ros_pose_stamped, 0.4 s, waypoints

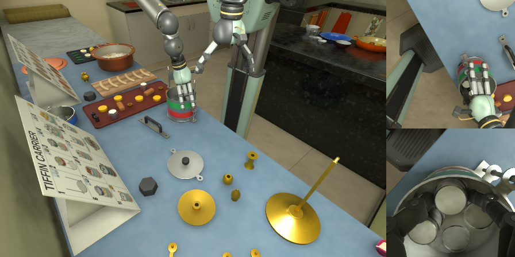R 400 32 960, -19 18 -96, 71 71 -1, 35, tips 0 -27 145, 23 92 138, 0 26 147, -23 97 134. L 449 245 1181, -1 0 -100, 83 -56 0, 126, tips 0 85 139, 23 -84 140, 0 -84 140, -23 -84 140. Base. Camera 937 600 1456, -53 -53 -67, -72 69 2
right_pose: {position: {x: 0.4004, y: 0.0323, z: 0.9596}, orientation: {x: -0.380, y: -0.915, z: -0.048, w: 0.125}}
right_gripper: {position: 0.0354}
right_thumb: {thumb_x: 0.0000, thumb_y: -0.0272, thumb_z: 0.1454}
right_index: {index_x: 0.0230, index_y: 0.0921, index_z: 0.1378}
right_middle: {middle_x: 0.0000, middle_y: 0.0259, middle_z: 0.1470}
right_ring: {ring_x: -0.0230, ring_y: 0.0966, ring_z: 0.1344}
left_pose: {position: {x: 0.4488, y: 0.2446, z: 1.1815}, orientation: {x: 0.882, y: 0.471, z: -0.003, w: 0.000}}
left_gripper: {position: 0.1261}
left_thumb: {thumb_x: 0.0000, thumb_y: 0.0855, thumb_z: 0.1387}
left_index: {index_x: 0.0230, index_y: -0.0839, index_z: 0.1404}
left_middle: {middle_x: 0.0000, middle_y: -0.0837, middle_z: 0.1403}
left_ring: {ring_x: -0.0230, ring_y: -0.0844, ring_z: 0.1402}
base: {forward: 0.0000, left: 0.0000, turn_left: 0.000}

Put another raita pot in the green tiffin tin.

right_pose: {position: {x: 0.4006, y: 0.0325, z: 0.9602}, orientation: {x: -0.380, y: -0.915, z: -0.048, w: 0.125}}
right_gripper: {position: 0.0376}
right_thumb: {thumb_x: 0.0000, thumb_y: -0.0282, thumb_z: 0.1454}
right_index: {index_x: 0.0230, index_y: 0.0931, index_z: 0.1373}
right_middle: {middle_x: 0.0000, middle_y: 0.0269, middle_z: 0.1470}
right_ring: {ring_x: -0.0230, ring_y: 0.0965, ring_z: 0.1347}
left_pose: {position: {x: 0.4489, y: 0.2445, z: 1.1814}, orientation: {x: 0.882, y: 0.471, z: -0.003, w: -0.001}}
left_thumb: {thumb_x: 0.0000, thumb_y: 0.0857, thumb_z: 0.1381}
left_index: {index_x: 0.0230, index_y: -0.0847, index_z: 0.1403}
left_middle: {middle_x: 0.0000, middle_y: -0.0838, middle_z: 0.1403}
left_ring: {ring_x: -0.0230, ring_y: -0.0845, ring_z: 0.1401}
